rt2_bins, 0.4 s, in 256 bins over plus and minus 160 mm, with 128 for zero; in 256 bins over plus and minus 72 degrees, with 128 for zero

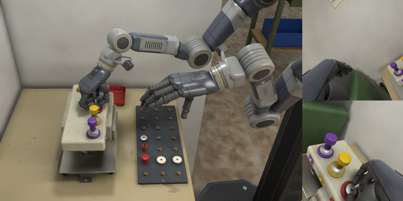R 645 -52 951, -4 9 -99, 91 42 0, 10, tips 18 29 107, 18 63 108, 7 43 67, -10 40 60, -21 40 54. L 467 191 1138, 47 0 -88, -88 -1 -47, 96, tips 15 12 123, 21 -106 124, 4 -106 125, -13 -107 122, -28 -104 102. Base. Camera 610 819 1661, -13 -78 -62, -99 14 4

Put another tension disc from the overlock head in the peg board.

0 128 128 138 128 128 128 255 128 129 127 128 128 128 128 128 125 128 129 126 128 129 126 128 128 128 128 128 128 0 128 128 128 128 128 128 128 128 128 128 128 128 128 128 128 128 128 128
